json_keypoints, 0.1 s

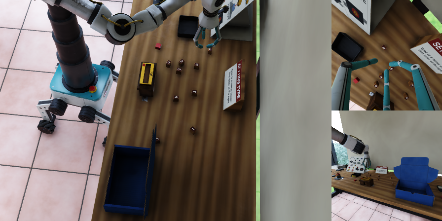R 647 4 111, -2 1 -100, 33 -94 -1, 33, tips 0 -38 199, 13 7 200, -13 7 200. Base. Camera 761 -1141 1568, -11 47 -87, 97 26 2
{"arm": {"points": [648.4, 3.7, 231.0, 637.8, 29.4, 111.3, 655.3, -20.6, 110.7], "thumb": [0.0, -38.1, 199.2], "index": [13.4, 7.5, 199.6], "middle": [-13.4, 7.5, 199.6]}, "base": [0.0, 0.0, 0.000]}

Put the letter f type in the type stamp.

{"arm": {"points": [666.0, 43.2, 206.1, 662.9, 70.4, 86.3, 668.9, 17.8, 85.9], "thumb": [0.0, -38.3, 199.7], "index": [13.9, 7.7, 199.8], "middle": [-13.9, 7.7, 199.8]}, "base": [-0.1, 0.1, 0.000]}
